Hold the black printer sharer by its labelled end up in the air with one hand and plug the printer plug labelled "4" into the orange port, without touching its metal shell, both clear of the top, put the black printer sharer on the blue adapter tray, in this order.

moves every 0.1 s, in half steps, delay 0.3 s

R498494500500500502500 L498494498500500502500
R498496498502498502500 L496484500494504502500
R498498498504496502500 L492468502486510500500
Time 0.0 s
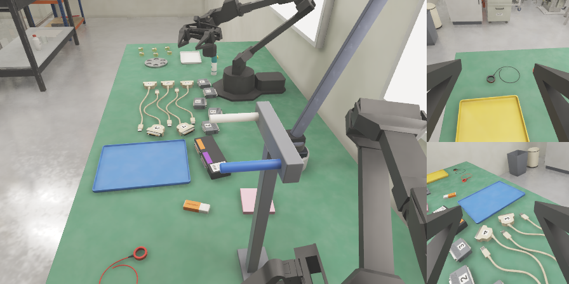C537 R479587485457525413414516548066 L501588278407537505506501600066

R498502494508494500500 L484442506474520500500
R496504494512490500500 L476416508462528502500
R494506490516488500500 L470394512454536504500
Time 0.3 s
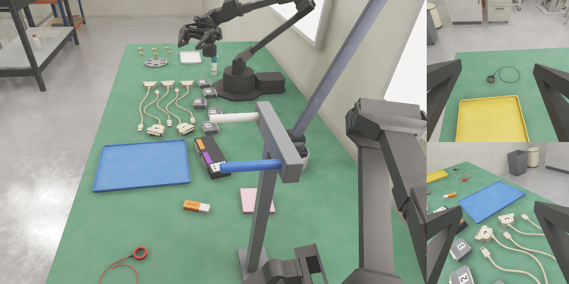C537 R479587485457525413413516548066 L501588278407537505506501600066

R494506488520486500500 L464378518446540508500
R494508484522484500500 L462374524442542510500
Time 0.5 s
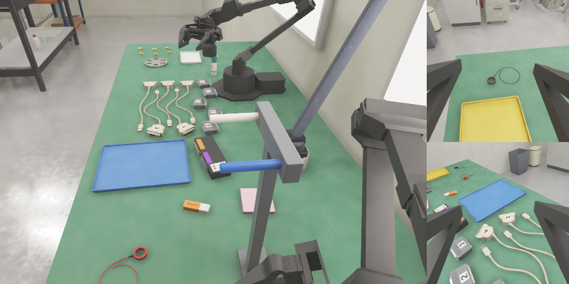C537 R480588484459527413412514546066 L500584278408538508512509599066

R492512482526482500500 L460376530440542514500
R492514480528480502500 L460382536440542520500
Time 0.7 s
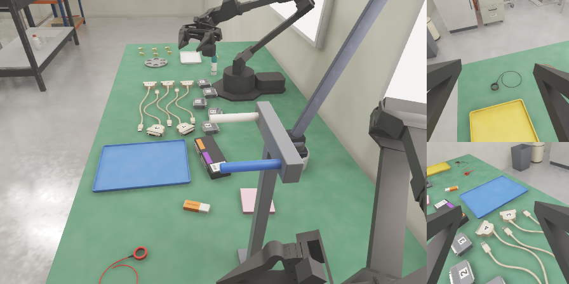C537 R480589484462531413411513544066 L498577280408539512521521595066

R490514478530478502500 L464388542442542524500
R490514478530476504500 L468396550442540526500
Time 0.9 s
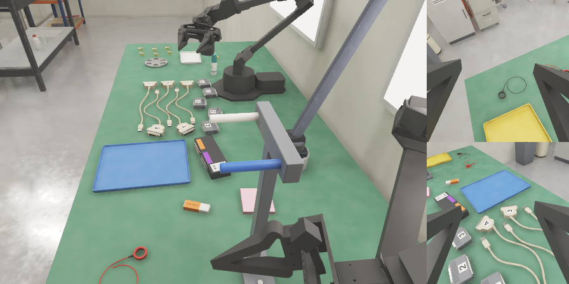C537 R480590482465536413409510541066 L495567281409539516531536588066

R488516478530476504500 L474404558444540528500
R486516478530476504500 L480412566444540530500
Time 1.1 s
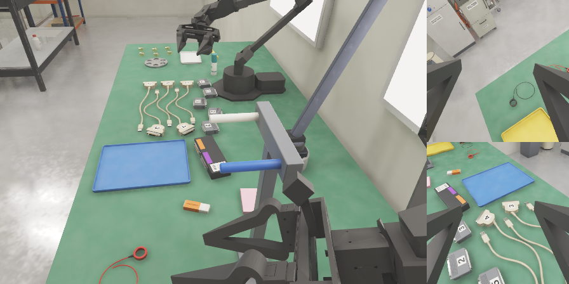C537 R480591481469541414408508537066 L493561283410538519537548580066

R486516476530476504500 L488420572446542532500
R488516476530476504500 L495430576446544532500
